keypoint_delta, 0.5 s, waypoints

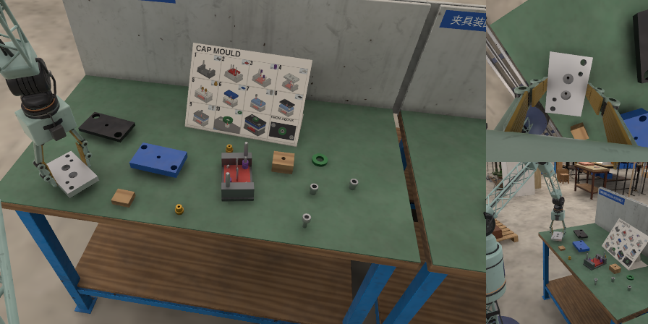R -522 887 824, 0 100 0, 69 0 72, 99. Base. Camera 943, 2 71 70, 100 -2 0

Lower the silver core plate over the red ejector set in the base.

R587450503496499516501500482 B500500500
